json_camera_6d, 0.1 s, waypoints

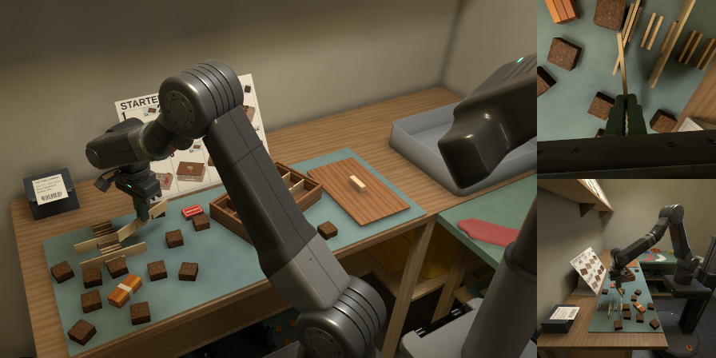R -311 89 1190, -3 80 60, -81 -37 46, 3. Base. Camera 1741, 2 -80 -60
{"arm": {"position": [-0.311, 0.089, 1.190], "rotation": [-0.591, 0.471, -0.655, -0.806, -0.372, 0.460], "gripper": 0.003}, "base": [0.000, 0.000, 0.000]}

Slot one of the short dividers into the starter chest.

{"arm": {"position": [-0.276, 0.076, 1.201], "rotation": [-0.450, 0.531, -0.718, -0.893, -0.283, 0.351], "gripper": 0.000}, "base": [0.000, 0.001, 0.000]}
